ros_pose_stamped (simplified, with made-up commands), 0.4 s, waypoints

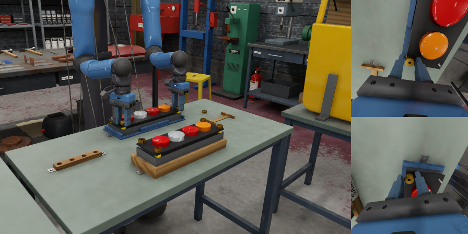R 354 -284 66, 0 0 -100, -99 -10 0, 32. L 418 16 67, 1 0 -100, -98 19 -1, 32. Base. Camera 1170 -1112 525, -52 77 -35, 82 57 3
right_pose: {position: {x: 0.3536, y: -0.2837, z: 0.0656}, orientation: {x: 0.743, y: -0.670, z: 0.000, w: 0.002}}
right_gripper: {position: 0.0323}
left_pose: {position: {x: 0.4181, y: 0.0157, z: 0.0667}, orientation: {x: -0.637, y: 0.771, z: -0.001, w: 0.003}}
left_gripper: {position: 0.0316}
base: {forward: 0.0000, left: 0.0000, turn_left: 0.000}

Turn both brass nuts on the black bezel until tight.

right_pose: {position: {x: 0.3536, y: -0.2838, z: 0.0659}, orientation: {x: 0.954, y: -0.301, z: 0.001, w: 0.002}}
right_gripper: {position: 0.0173}
left_pose: {position: {x: 0.4182, y: 0.0156, z: 0.0673}, orientation: {x: -0.900, y: 0.437, z: -0.002, w: 0.003}}
left_gripper: {position: 0.0166}
base: {forward: 0.0001, left: -0.0001, turn_left: 0.000}
